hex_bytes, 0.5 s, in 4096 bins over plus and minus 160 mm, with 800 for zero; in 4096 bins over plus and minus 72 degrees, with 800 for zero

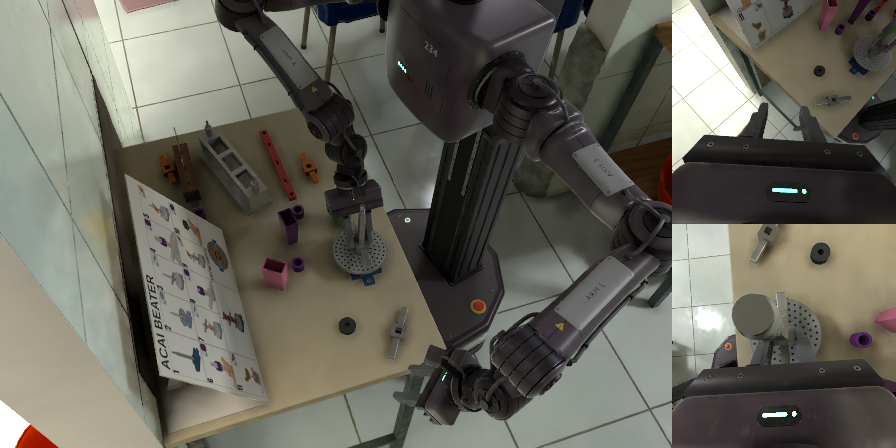R 56 1171 760, 15 87 -48, -95 0 -30, 30. L 127 1056 397, -55 77 33, 51 0 86, 44. Base. Camera 1240, 0 83 56, 100 0 0

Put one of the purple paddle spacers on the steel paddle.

8098007E78008008009D07FB7FD800800800800992800800800
